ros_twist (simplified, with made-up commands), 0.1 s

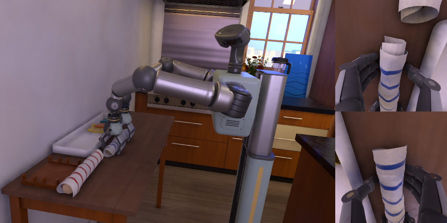R 606 -97 19, 1 0 -100, -100 2 -1, 59, tips 0 -39 145, 23 37 147, 0 37 146, -23 37 147. L 608 76 19, 2 -1 -100, 100 -3 2, 60, tips 0 40 145, 23 -38 147, 0 -38 147, -23 -38 147. Base. Camera 236 1160 545, 9 -96 -27, -99 -12 8

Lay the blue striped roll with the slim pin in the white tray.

right_twist: {linear: {x: -0.001, y: 0.001, z: -0.003}, angular: {x: -0.03, y: 0.03, z: -0.02}}
right_gripper: {position: 0.037}
right_thumb: {thumb_x: 0.000, thumb_y: 0.032, thumb_z: 0.000}
right_index: {index_x: 0.000, index_y: -0.035, index_z: 0.000}
right_middle: {middle_x: 0.000, middle_y: -0.035, middle_z: 0.000}
right_ring: {ring_x: 0.000, ring_y: -0.035, ring_z: 0.000}
left_twist: {linear: {x: 0.000, y: 0.000, z: 0.000}, angular: {x: 0.00, y: 0.04, z: 0.01}}
left_gripper: {position: 0.039}
left_thumb: {thumb_x: 0.000, thumb_y: -0.031, thumb_z: 0.000}
left_index: {index_x: 0.000, index_y: 0.030, index_z: 0.000}
left_middle: {middle_x: 0.000, middle_y: 0.036, middle_z: 0.000}
left_ring: {ring_x: 0.000, ring_y: 0.032, ring_z: 0.000}
cmd_vel: {linear: {x: 0.000, y: 0.000}, angular: {z: 0.00}}
